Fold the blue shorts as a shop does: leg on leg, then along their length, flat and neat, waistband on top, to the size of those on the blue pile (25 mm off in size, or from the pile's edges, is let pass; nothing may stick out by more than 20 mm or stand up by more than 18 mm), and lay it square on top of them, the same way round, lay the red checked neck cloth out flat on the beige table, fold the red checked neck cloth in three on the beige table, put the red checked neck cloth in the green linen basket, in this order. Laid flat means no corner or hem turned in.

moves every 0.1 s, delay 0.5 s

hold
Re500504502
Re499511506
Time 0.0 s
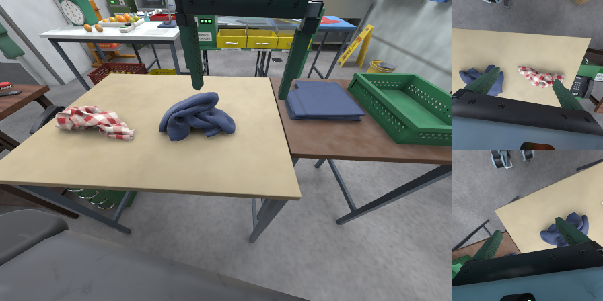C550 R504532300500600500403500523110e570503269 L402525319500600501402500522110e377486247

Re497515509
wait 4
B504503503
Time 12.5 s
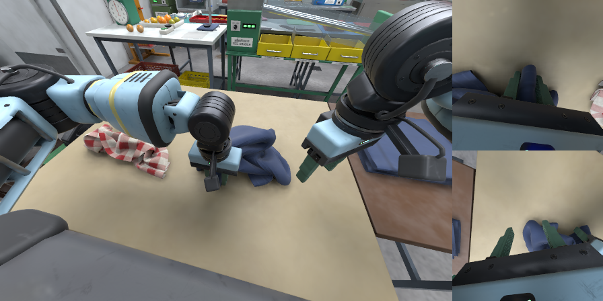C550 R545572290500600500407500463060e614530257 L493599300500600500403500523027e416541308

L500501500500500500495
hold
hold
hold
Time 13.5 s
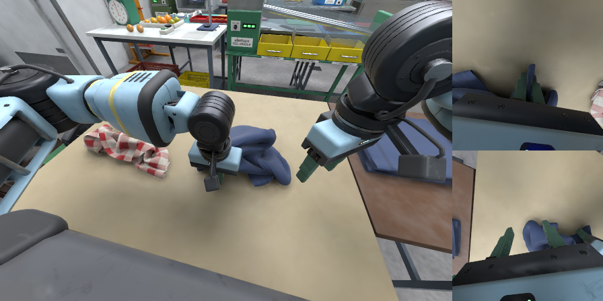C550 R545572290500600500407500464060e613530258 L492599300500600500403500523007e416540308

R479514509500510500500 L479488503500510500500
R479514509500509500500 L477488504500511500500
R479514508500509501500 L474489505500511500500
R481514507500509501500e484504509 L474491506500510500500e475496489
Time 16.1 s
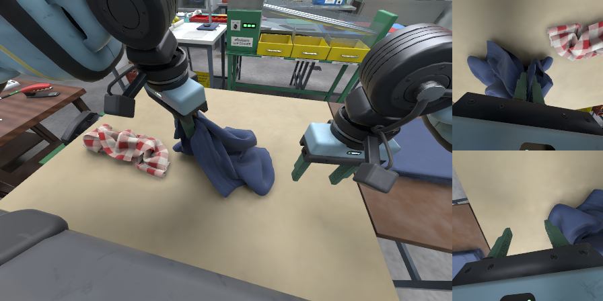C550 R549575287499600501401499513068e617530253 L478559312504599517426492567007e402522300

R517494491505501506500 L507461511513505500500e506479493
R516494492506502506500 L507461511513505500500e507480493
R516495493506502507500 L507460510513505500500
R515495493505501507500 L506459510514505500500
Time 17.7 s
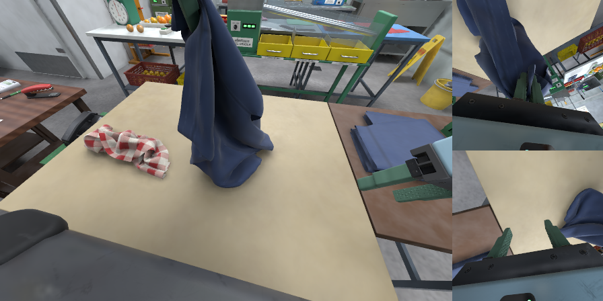C550 R568568278475595521405472516068e637537217 L486517324511580560440458568007e409503295

R500475500e498489504 L500474499e506486502
R500476499e498487504 L500475499e505485501
R500478500e498486503 L500478500e504485500
R500480500e498486502 L500480500e503486500
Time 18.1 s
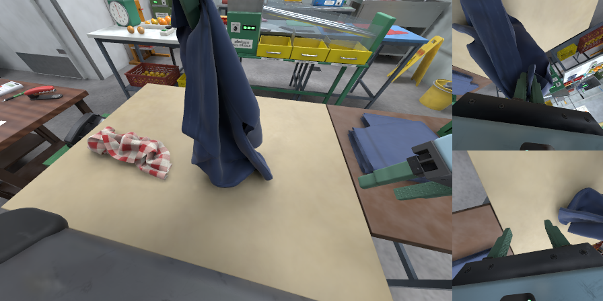C550 R568567279476595521405472516068e637540220 L486516324511580560440458568007e411506298

R500482500e498486501 L500481499e502485500
R500480500e498484500 L500479499e501483499
R500478500e498482501 L500477499e502481498
R500479500e498483501 L500478499e502482498
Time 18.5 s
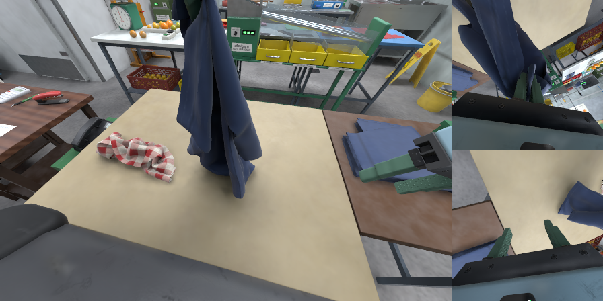C550 R569565281476594522405472516068e637543223 L486514326511579560440457567007e414508300

R500480500e498484500 L500479499501500499500e502483499
R500478500501500500500e498482499 L500478500e501482498
R500479499e498482499 L500478499e501481497
R500482499e498484499 L500481499e501483497
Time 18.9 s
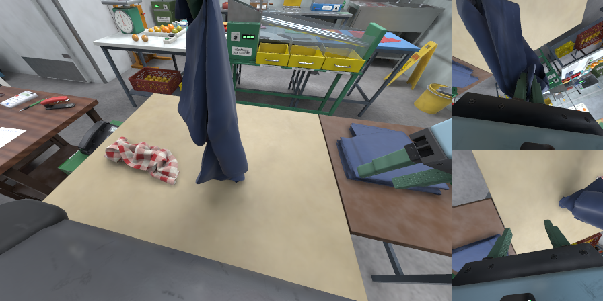C550 R570566284476594522405472516068e636545226 L487514329511579560440457567007e416510302

R500482500e497484499 L500482499e502484497
R500479500e497482499 L500478499e502481496
R500481500e497482497 L500480499e501482495
R500482499e497483497 L500482499e500483495
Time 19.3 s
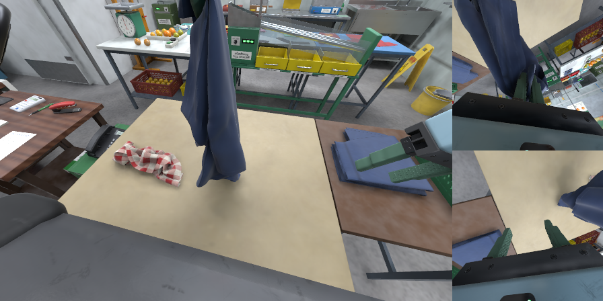C550 R570566287476594523405472516068e636548229 L488514332512578561439457567007e417512305

R500482500e496482496 L500481499501500500500e500483494
R500480500e495480495 L500478499e501481493
R499478499e495478495 L500477499e501479491
R500480499e495480495 L500480500e501481490
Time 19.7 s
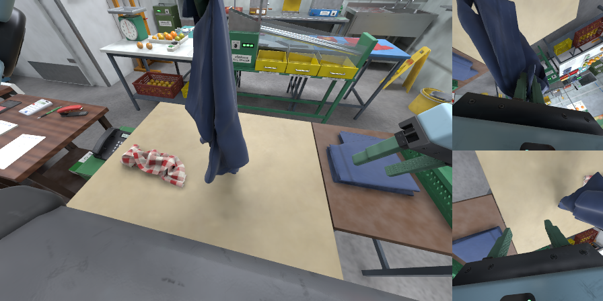C550 R571567291476594523405472516068e636549233 L488515336512578561439457567007e418514307

R500484500e494484495 L500484500e501486491
R500485501e493485494 L500486501499500500500e502487490
R500490501e492486492 L501490502e501489488
R500497501499500500500e493493494 L501498503499500500500e502497492
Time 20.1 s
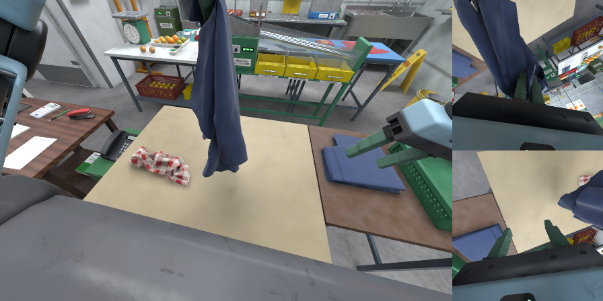C550 R573569298476594523405472516068e636552238 L490516343511578562439456566007e420516311

R500501501498500500500e496500499 L501502504499500500500e503504498
R501504500
L500499501
hold
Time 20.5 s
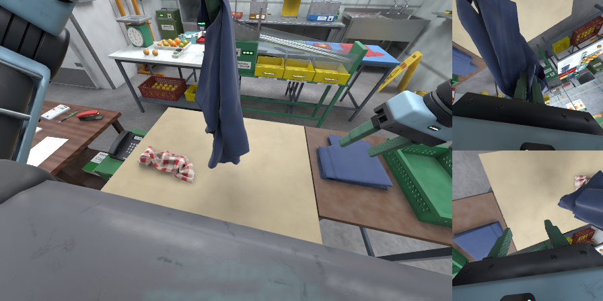C550 R575572308476594523405472516068e635555245 L492520353511579561439457567007e423520317

hold
hold
hold
R500499501
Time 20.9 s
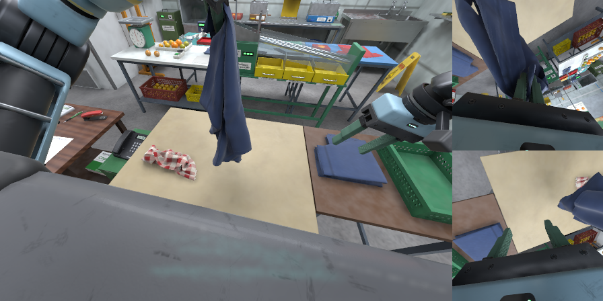C550 R576575310476595521405472516068e635556247 L493523357511580559439458568007e424523319

L500498499500500500500
hold
hold
hold
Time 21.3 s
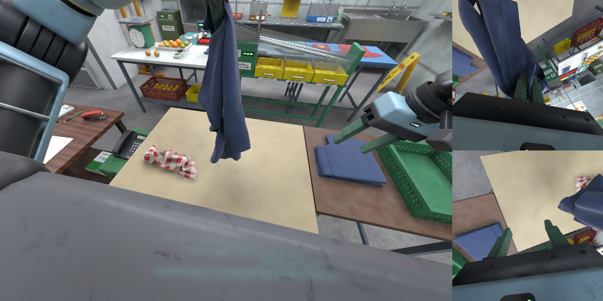C550 R576575311476595521405472516068e635556247 L493523357511579560439458567007e425523319

hold
hold
hold
hold
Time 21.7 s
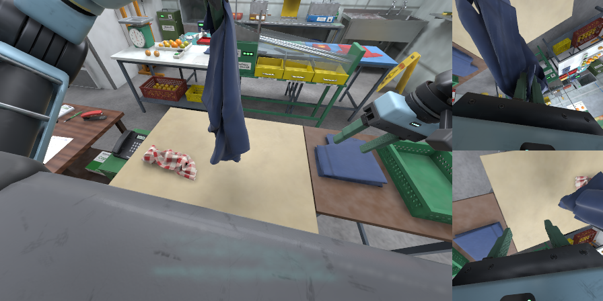C550 R576574311476595521405472516068e635556248 L493523357511580560440458567007e425523319

hold
hold
hold
hold
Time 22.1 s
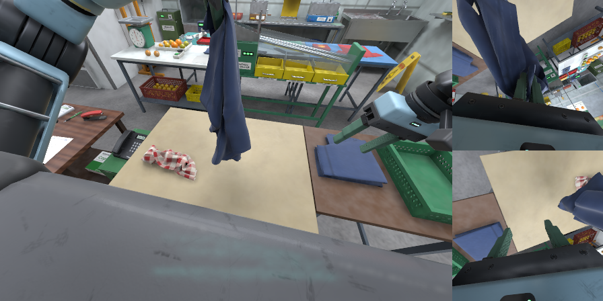C550 R576574311476595521405472516068e635556248 L493523357511580560440458567007e425523319

hold
hold
hold
hold
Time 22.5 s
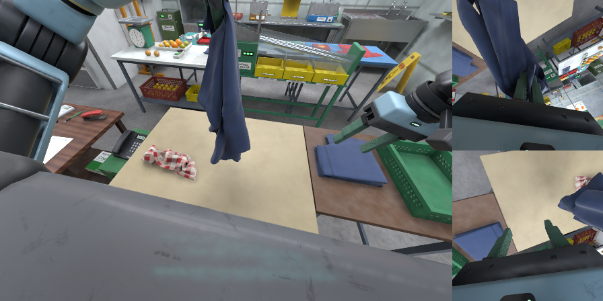C550 R576574311476595521405472516068e635556248 L493523357511579560440458567007e425523319

hold
hold
hold
hold
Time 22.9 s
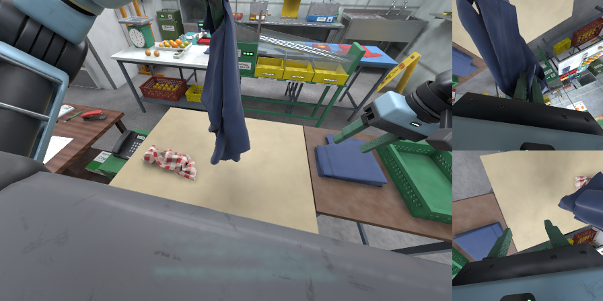C550 R576574311476595521405472516068e635556248 L493523357511579560440458567007e425523319

hold
hold
hold
hold
hold
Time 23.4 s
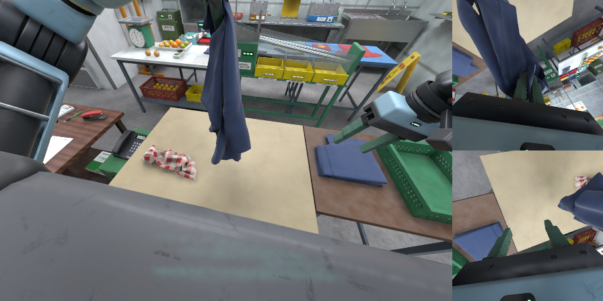C550 R576574311476595521405472516068e635556248 L493523357511579560440458567007e425523319

hold
hold
hold
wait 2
R496498500500506504503 L500499500499495496500e498496498
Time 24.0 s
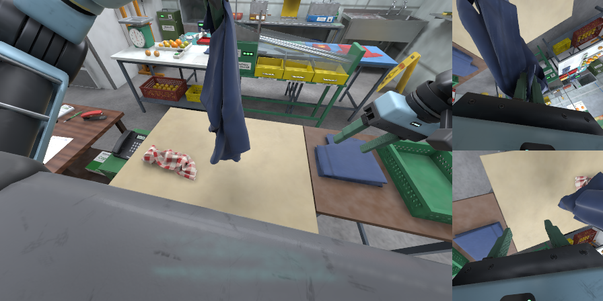C550 R576574311476595521405472516068e635556248 L493523357511579560440458567007e425523319

R492497500499511507500 L499499500497490493500e496491496
R491497500498513508500 L499498500497488492500e496488495
R491497500498513508500 L499499501497488492500e496488495
R491497501499513508500 L499498501497487492500e496488495
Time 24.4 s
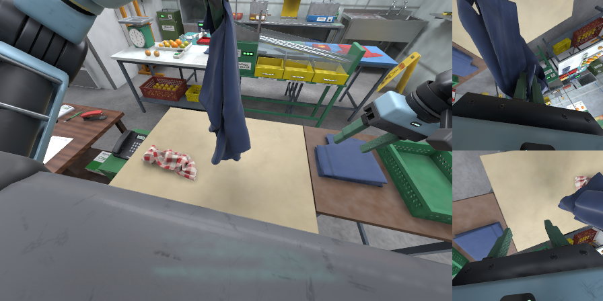C550 R576574311476595521405472516068e635556248 L493523357511579560440458567007e425523319

R491497501499514508500 L499498501497487491500e496488494
R491497501499513508500 L499499501497488491500e496489494
R491495501499513508500 L499498500497488491500e495488493
R491498501498513509500 L499500501496488492500e497488494
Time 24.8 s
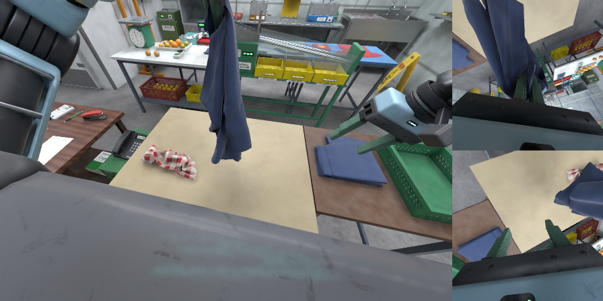C550 R572573311470592524413463533071e635557247 L493523357510581558425467558007e423519317

R491497501499513509500 L499499501497488492500e497489495
R491497501499513508500 L499498500497488492500
R491496501499513508500 L499498500497488491500
R490496502499514508500 L499497500497487491500
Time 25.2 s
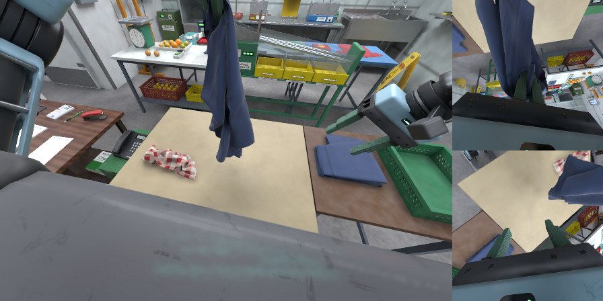C550 R569572312464589530427454550071e636557246 L493522358510582556412480544007e421514315

R490497502498513508500 L500499501497487492500
R491498502498513508500 L500499500497488492500
R491497502499513508500 L500499500497488491500
R491497502499513508500 L499498501497488491500
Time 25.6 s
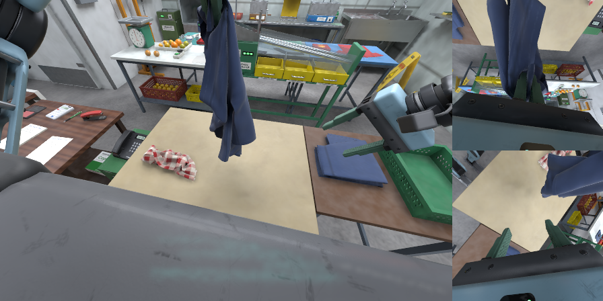C550 R564570312460584536444447564071e636558245 L492522357510584553404493528007e421511313

R491497503499513509500 L499498501497488492500
R491497503498512509500 L500499500497488492500e501498499
R491497503498511509500 L500499500496487492500
R491498502498510510500 L499498501496487492500
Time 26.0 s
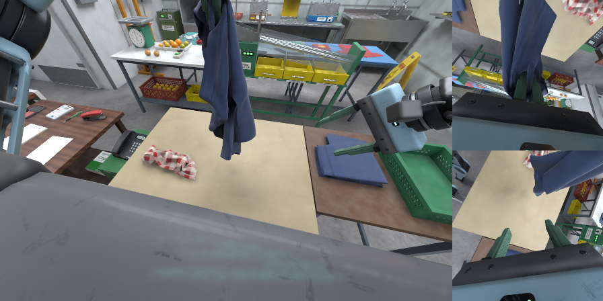C550 R560569313458580542465443574071e636559245 L492521358510585551401506510007e421511314

R490499502497509511500 L500500501496487492500
R490497503497508511500 L500499500497487492500
R489496503498508511500 L499498500497487492500
R489497502498508511500 L499499501496487493500e499494497
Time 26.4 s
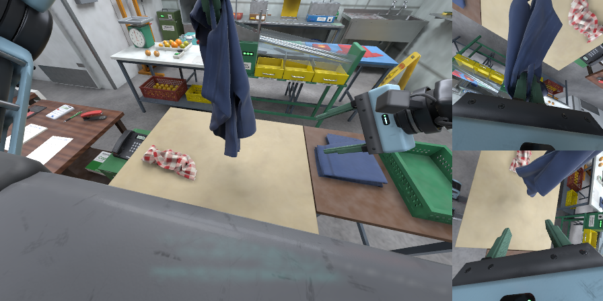C550 R557568315456576548487441580071e635560246 L492521358511587548402518491007e422511314

R490497502498507511500 L499499501496487493500e498490494
R490497502497507511500 L500498500497486492500
R490496503497508511500 L500497500497486492500
R489499503497508511500 L499500501496487492500
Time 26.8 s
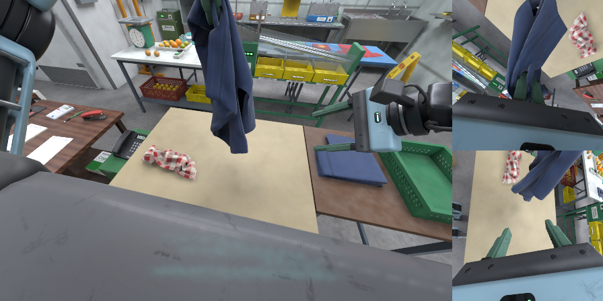C550 R552567316450570551507444583071e635562246 L492521359512588546408528471007e422512314

R489497503498508511500 L499499501496487492500
R490497503498508511500 L499498500497487492500
R490497503498508512500 L500498500497487493500
R489497503497508512500 L500498500496487492500e500497499
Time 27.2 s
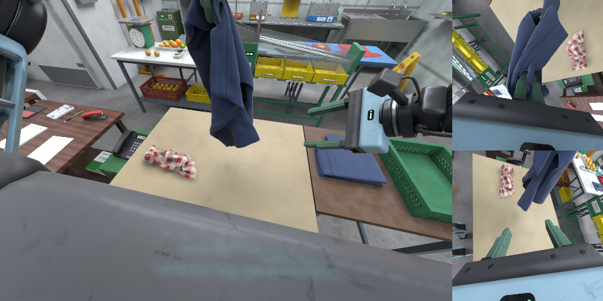C550 R548566317446564555525450583071e634565247 L492521360513589543420535452007e422510313

R490497503497508511500 L500498500496487492500
R490497503498508511500 L499498501497487492500
R489497503498508511500 L500498501497487492500
R489497503497507511500 L500499501496486493500
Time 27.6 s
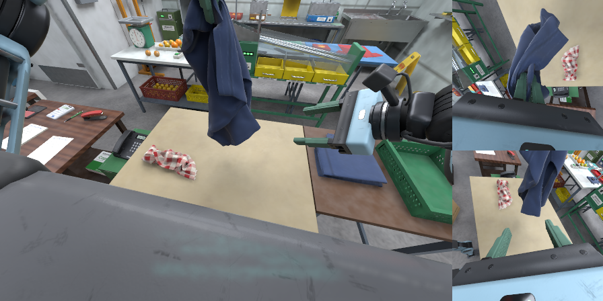C550 R543565319442556560543458580071e633568248 L491521360515590541435540436007e422510313

R490497503497507511500 L500499500496486493500
R490498503498508511500 L500499500497487493500
R489497503498508511500 L500498500497487492500
R489498503497508511500 L499498500496487492500
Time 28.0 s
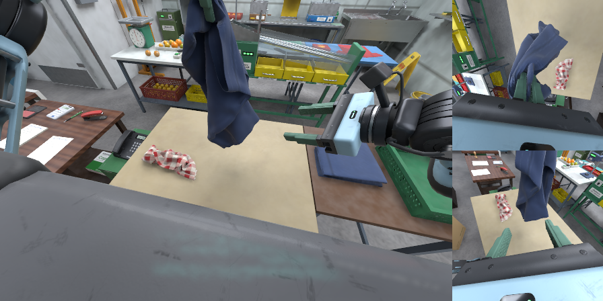C550 R539563320441549565558470576071e630572250 L491520360518591538453542422007e421510313

R490498503497508511500 L499498501496487493500
R490498503498508511500 L500498501497487493500
R491497503498507511500 L501498501497488493500
R494498502499505507500 L500498500498492496500
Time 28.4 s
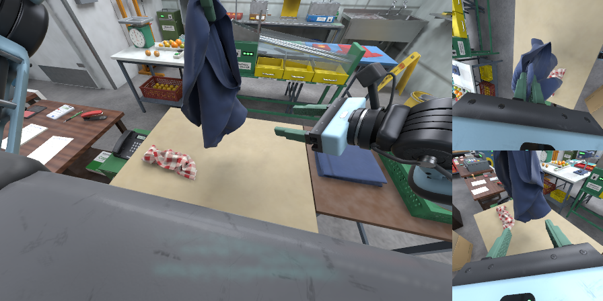C550 R534562321441541570570483569071e627577253 L491520360520591537475541412007e421511313

hold
R500500500500500500500
hold
R500500500
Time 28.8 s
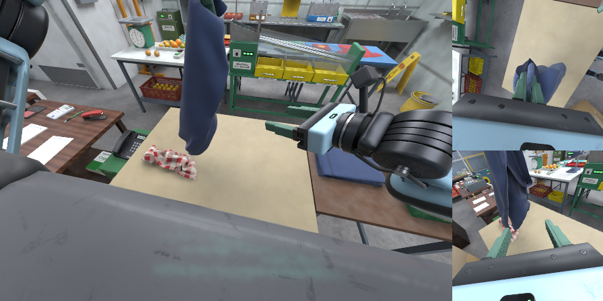C550 R530561323443534575579498561071e621583257 L491519361523591536496537407007e420511314

hold
hold
hold
hold
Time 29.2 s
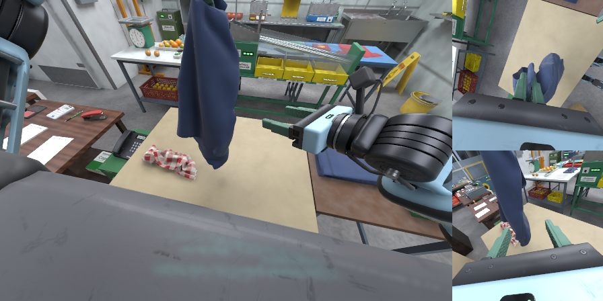C550 R529561323444533576580500560071e620584257 L491519361523591536499537407007e420511314

hold
hold
hold
hold
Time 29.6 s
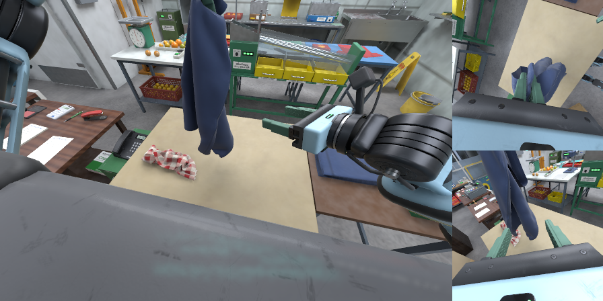C550 R529561323444533576580500560071e620584257 L491519361523591536499537407007e420511314

hold
hold
hold
hold
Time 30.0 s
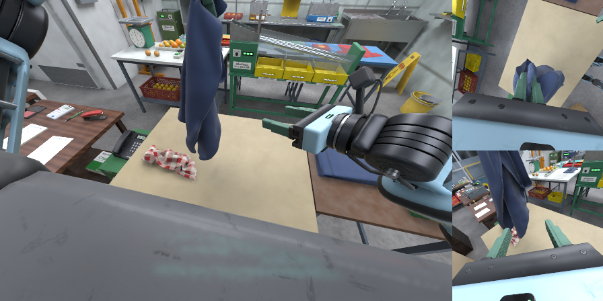C550 R529561323444533576580500560071e620584257 L491519361523591536499537407007e420511314

hold
hold
hold
hold
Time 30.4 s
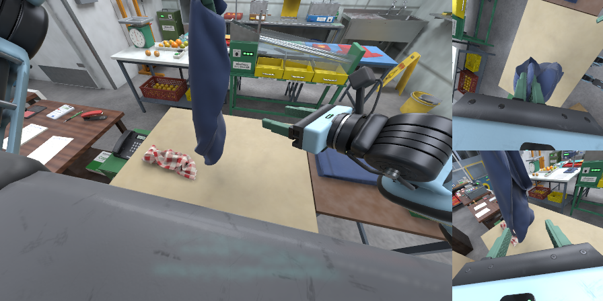C550 R529561323444533576580500560071e620584257 L491519361523591536499537407007e420511314

hold
hold
hold
hold
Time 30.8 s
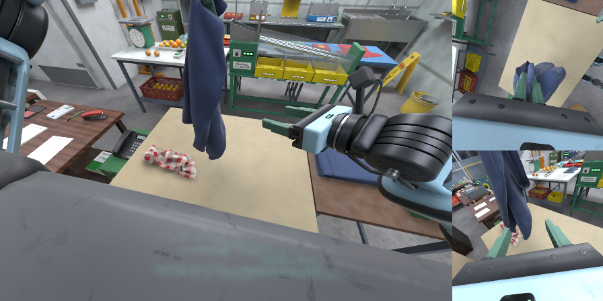C550 R529561323444533576580500560071e620584257 L491519361523591536499537407007e420511314

hold
hold
hold
hold
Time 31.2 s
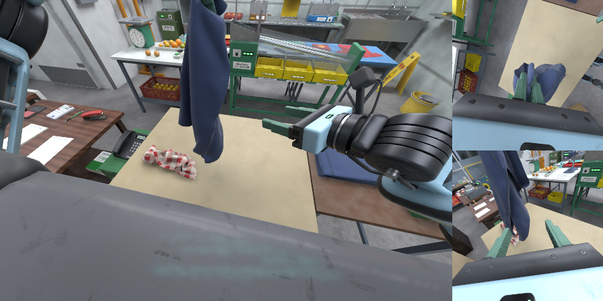C550 R529561323444533576580500560071e620584257 L491519361523591536499537407007e420511314

hold
hold
hold
hold
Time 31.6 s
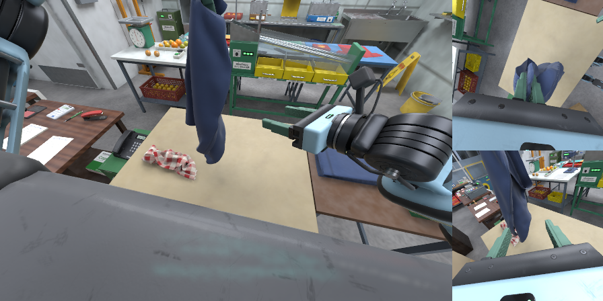C550 R529561323444533576580500560071e620584257 L491519361523591536499537407007e420511314

hold
hold
hold
hold
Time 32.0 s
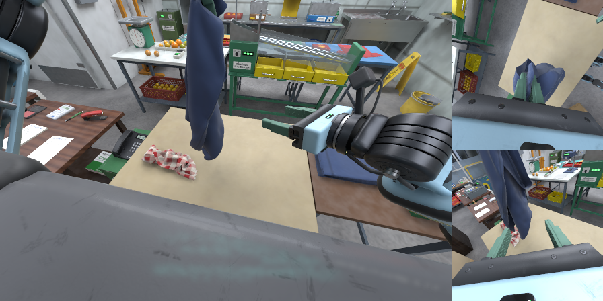C550 R529561323444533576580500560071e620584257 L491519361523591536499537407007e420511314

hold
hold
hold
hold
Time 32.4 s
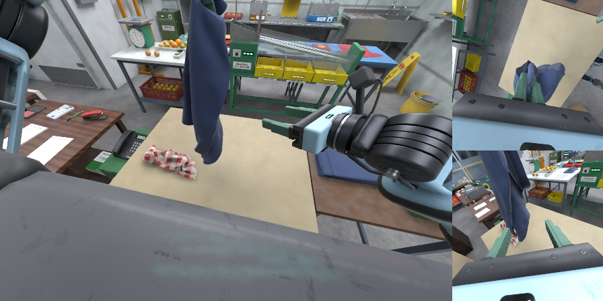C550 R529561323444533576580500560071e620584257 L491519361523591536499537407007e420511314

hold
hold
hold
hold
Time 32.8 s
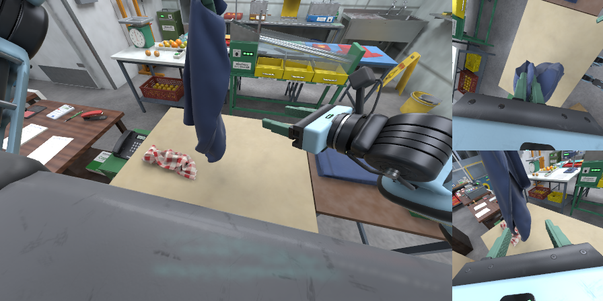C550 R529561323444533576580500560071e620584257 L491519361523591536499537407007e420511314

hold
hold
hold
hold
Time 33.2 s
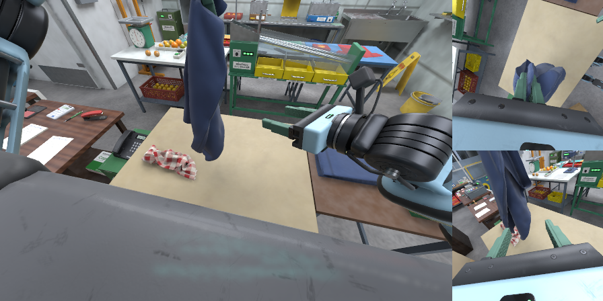C550 R529561323444533576580500560071e620584257 L491519361523591536499537407007e420511314

hold
hold
hold
hold
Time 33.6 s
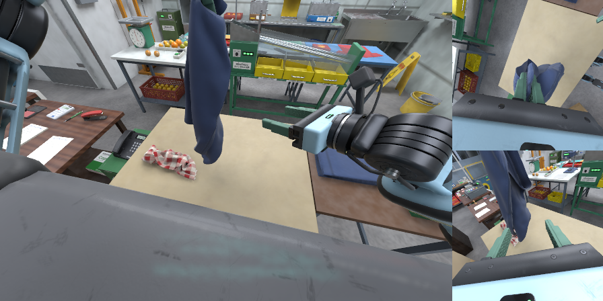C550 R529561323444533576580500560071e620584257 L491519361523591536499537407007e420511314

hold
hold
hold
hold
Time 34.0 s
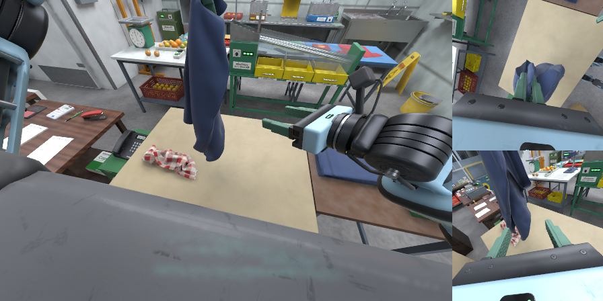C550 R529561323444533576580500560071e620584257 L491519361523591536499537407007e420511314

hold
hold
hold
hold
